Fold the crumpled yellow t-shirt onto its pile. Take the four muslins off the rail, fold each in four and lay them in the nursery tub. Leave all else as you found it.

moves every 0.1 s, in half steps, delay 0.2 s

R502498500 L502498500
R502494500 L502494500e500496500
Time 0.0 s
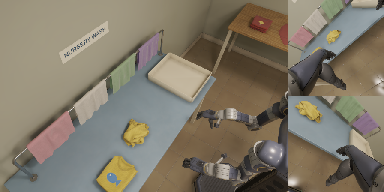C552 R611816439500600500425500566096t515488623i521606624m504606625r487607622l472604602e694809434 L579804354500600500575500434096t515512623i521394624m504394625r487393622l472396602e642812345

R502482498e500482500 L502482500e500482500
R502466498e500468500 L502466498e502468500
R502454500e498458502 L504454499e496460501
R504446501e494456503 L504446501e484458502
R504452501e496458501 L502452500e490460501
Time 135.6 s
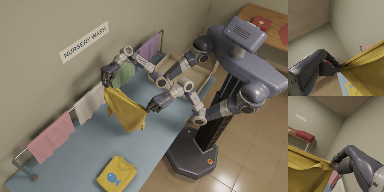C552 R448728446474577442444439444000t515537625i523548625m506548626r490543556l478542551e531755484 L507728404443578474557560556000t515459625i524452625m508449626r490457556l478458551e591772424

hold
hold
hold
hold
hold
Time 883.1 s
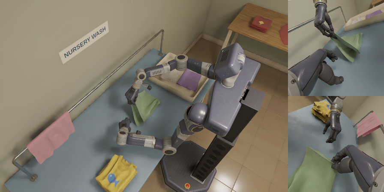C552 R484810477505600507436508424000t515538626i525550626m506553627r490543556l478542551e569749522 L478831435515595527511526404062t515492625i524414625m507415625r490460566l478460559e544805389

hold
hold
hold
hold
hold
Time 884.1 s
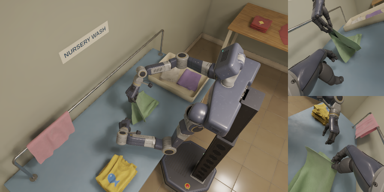C552 R485806477505600507436509424000t515538626i525550626m506553627r490543556l478542551e569748523 L478831435515595527511526404062t515492625i524414625m507415625r490460566l478460559e544805389

hold
hold
R504498501500510500500
R504498501500518502500e505488511
R502498500500520502500
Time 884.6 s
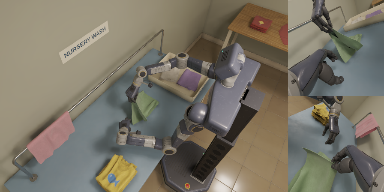C552 R485806477506600506435509425000t515538626i525550626m506553627r490543556l478542551e569748524 L478831435515595527511526404062t515492625i524414625m507415625r490460566l478460559e544805389

R504498501498522502500
R504498501498522502500
R504498501500520502500
R502498500500520502500
R502498500500522502500
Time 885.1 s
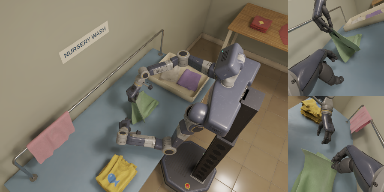C552 R485806477506600504421507439000t515538626i525550626m506553627r490543556l478542551e571745527 L478831435515595527511526404062t515492625i524414625m507415625r490460566l478460559e544805389

R504498501500522502500
R504498501498520502500
R504498503498520502500
R504498501500520502500e496482499
hold
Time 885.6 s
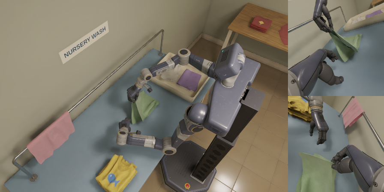C552 R485806477505600502410505456000t515538626i525550626m506552627r490543556l478542551e572743528 L478831435515595527511526404062t515492625i524414625m507415625r490460566l478460559e544805389

hold
R502500500500500500500
hold
hold
hold
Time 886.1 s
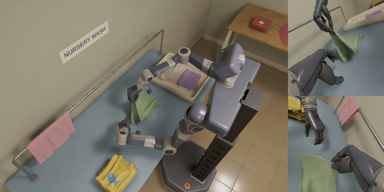C552 R485806477505600502407505463000t515538626i525550626m506552627r490543556l478542551e572741528 L478831435515595527511526404062t515492625i524414625m507415625r490460566l478460559e544805389

hold
hold
hold
hold
R504498501499506504500
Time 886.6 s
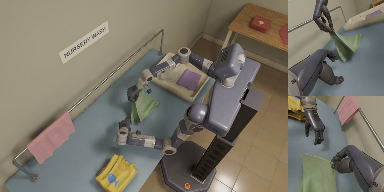C552 R485806477505600502407505463000t515538626i525550626m506553627r490543556l478542551e572741528 L478831435515595527511526404062t515492625i524414625m507415625r490460566l478460559e544805389

R506498501499512508500
R506500501499512510500
R504500501497512510500
R504500501497512510500
R504500501499512510500
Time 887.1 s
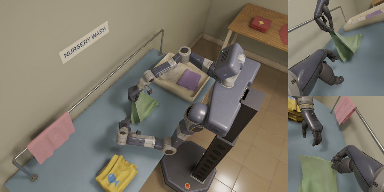C552 R485806477499600501405499470000t515538626i525550626m506553627r490543556l478542551e574740530 L478831435515595527511526404062t515492625i524414625m507415625r490460566l478460559e544805389

R506500501499512510500
R506500501497512510500
R506500501497512510500
R504500501499512510500e505502505
R504500501499512510500
